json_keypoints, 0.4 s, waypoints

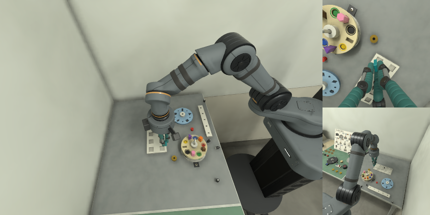R 622 -10 90, 1 0 -100, 27 96 0, 10. Base. Camera 597 338 711, 3 -67 -74, -100 5 -9
{"arm": {"points": [620.3, -9.5, 210.0, 617.6, -24.5, 90.0, 625.7, 4.8, 90.0]}, "base": [0.0, 0.0, 0.000]}

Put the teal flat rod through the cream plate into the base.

{"arm": {"points": [578.1, -2.9, 214.1, 580.0, -16.6, 94.2, 577.2, 10.2, 94.1]}, "base": [0.0, 0.1, 0.000]}
